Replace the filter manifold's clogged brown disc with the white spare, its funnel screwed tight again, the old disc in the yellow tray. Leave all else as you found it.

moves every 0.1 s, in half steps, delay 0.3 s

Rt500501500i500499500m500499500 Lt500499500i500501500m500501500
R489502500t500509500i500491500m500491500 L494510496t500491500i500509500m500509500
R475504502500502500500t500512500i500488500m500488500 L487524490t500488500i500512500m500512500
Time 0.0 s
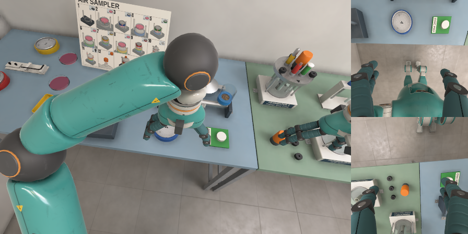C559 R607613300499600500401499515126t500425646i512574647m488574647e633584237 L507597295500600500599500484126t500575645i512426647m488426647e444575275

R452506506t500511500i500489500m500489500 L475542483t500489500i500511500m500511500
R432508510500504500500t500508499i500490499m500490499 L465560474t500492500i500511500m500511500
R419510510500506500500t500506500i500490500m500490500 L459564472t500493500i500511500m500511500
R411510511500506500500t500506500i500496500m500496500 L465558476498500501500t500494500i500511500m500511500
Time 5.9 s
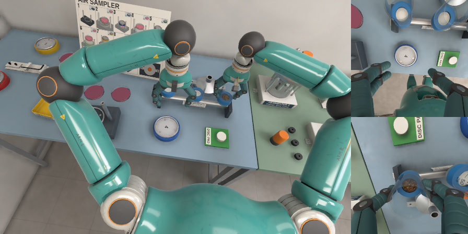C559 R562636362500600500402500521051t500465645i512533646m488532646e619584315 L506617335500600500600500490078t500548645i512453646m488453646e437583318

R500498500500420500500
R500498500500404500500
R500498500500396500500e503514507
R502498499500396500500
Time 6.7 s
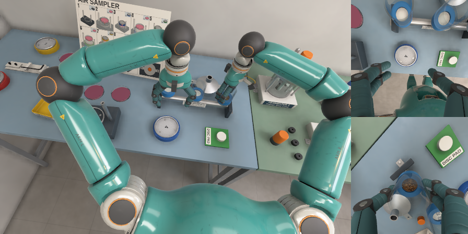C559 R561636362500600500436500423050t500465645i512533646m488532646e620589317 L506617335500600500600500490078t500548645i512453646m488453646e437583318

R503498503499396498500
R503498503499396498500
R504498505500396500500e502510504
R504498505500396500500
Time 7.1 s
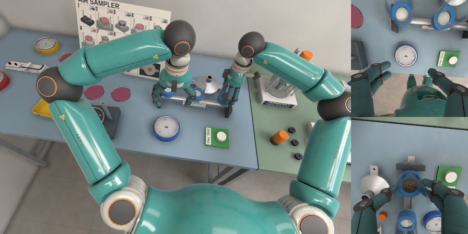C559 R561636361500600500511500401050t500466645i512534646m488532647e620592319 L506617335500600500600500490078t500548645i512453646m488453646e437583318

R504498505500398500500
R505498507500398500500
R503498507500396500500
R503498507500396500500e499504503
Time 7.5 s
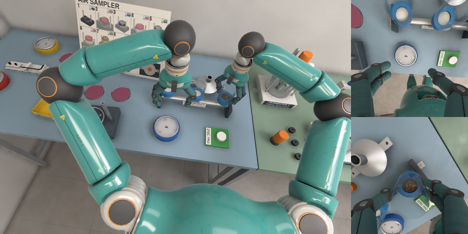C559 R561636361500600500578500438050t500466645i512534646m488532647e620595320 L506616335500600500600500490078t500548645i512453646m488453646e437583318

R503498507500396500500e498488496
R501498508502398499500e498490496
R501498508502398499500
R500498509500396500500e497496499
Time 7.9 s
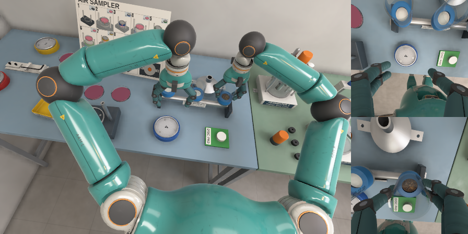C559 R562636361500600499600500502050t500465645i512533646m488532647e621598321 L506616335500600500600500490078t500548645i512453646m488453646e437583318

R499498507500396500500e496494500
R498498505500396500500
R496498506500396500500e495506504
R496498506501396502500e498490496
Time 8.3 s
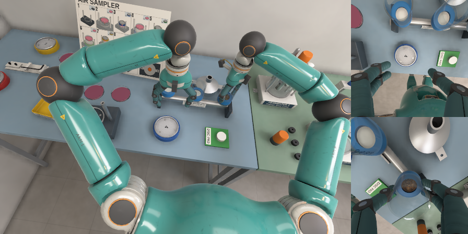C559 R562636361500600499569500572050t500464645i512532646m488531647e621597321 L506616335500600500600500490078t500548645i512453646m488453646e437583318

R497498503501396502500
R496498502500398500500
R496498502500410500500
R496498502500430500500e498502501
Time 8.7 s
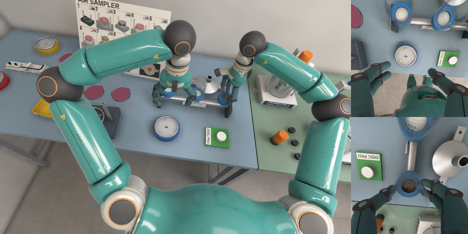C559 R562636362500600499497501600050t500464645i512532646m488530647e620597321 L506617335500600500600500490078t500548645i512453646m488453646e437583318

R498498501500460500500
hold
R498498501
hold
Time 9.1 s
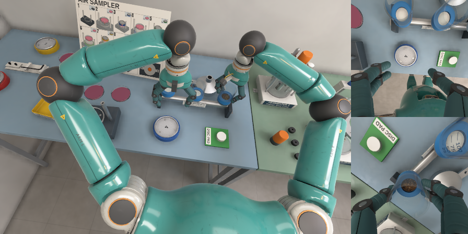C559 R562635362500600500433500575050t500464645i512532646m488531647e620599322 L506617335500600500600500490078t500548645i512453646m488453646e437583318

Rt500520496i500486497m500486497
Rt500507499i500495499m500495499
Rt500499500i500501500m500501500
R498498501500502500500t500498500i500502500m500502500
R500500500500508500500t500498500i500503500m500503500
R500500500500530500500t500497500i500504500m500504500
R500500500500554500500t500496500i500505500m500507500
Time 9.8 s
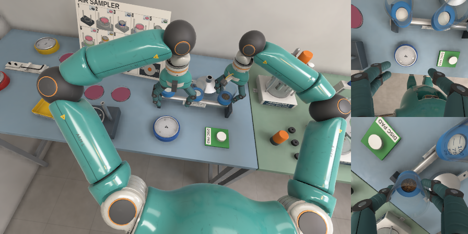C559 R562635362500600500432500573054t500462646i512533647m488532647e620599322 L506617335500600500600500490078t500548645i512453646m488453646e437583318

R500500500502580499500t500498500
R500500500502598499500t500501500i500503500
R500500500501604502500e503484492
R500500500501606502500
